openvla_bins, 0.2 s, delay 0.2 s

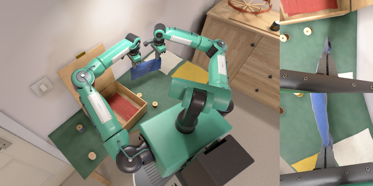R 122 -251 1132, 2 58 82, -50 -70 51, 2. L -39 -179 1086, 1 58 82, -50 -70 51, 2. Base. Camera 1019, -2 -58 -82

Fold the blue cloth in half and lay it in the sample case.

126 138 116 129 140 145 0 121 128 123 128 139 143 0 128 128 128
